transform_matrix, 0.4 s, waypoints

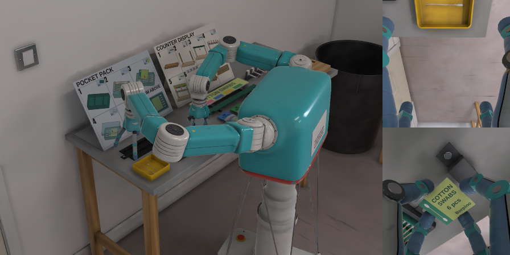R 363 35 853, 0 -1 -100, -97 26 0, 42, tips 0 -27 123, 28 0 123, 0 29 123, -28 0 123. L 446 376 960, 1 -1 -100, -87 -50 0, 126, tips 0 72 123, 72 0 123, 0 -73 123, -73 0 123. Base. Camera -425 1617 2000, 39 -75 -54, -89 -46 0
right matrix: -0.260 -0.966 -0.002 0.363 -0.965 0.260 -0.011 0.035 0.011 -0.001 -1.000 0.853; gripper: 0.042; thumb: 0.000 -0.027 0.123; index: 0.028 0.000 0.123; middle: 0.000 0.029 0.123; ring: -0.028 0.000 0.123
left matrix: 0.499 -0.866 0.008 0.446 -0.866 -0.499 -0.009 0.376 0.012 -0.002 -1.000 0.960; gripper: 0.126; thumb: 0.000 0.072 0.123; index: 0.072 0.000 0.123; middle: 0.000 -0.073 0.123; ring: -0.073 0.000 0.123
base: 0.000 0.000 0.000

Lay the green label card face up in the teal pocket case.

right matrix: -0.260 -0.966 -0.001 0.375 -0.966 0.260 -0.010 0.109 0.010 -0.002 -1.000 0.856; gripper: 0.040; thumb: 0.000 -0.025 0.122; index: 0.027 0.000 0.122; middle: 0.000 0.027 0.122; ring: -0.027 0.000 0.122
left matrix: 0.499 -0.867 0.007 0.446 -0.867 -0.499 -0.009 0.376 0.012 -0.002 -1.000 0.960
base: 0.000 0.000 -0.001
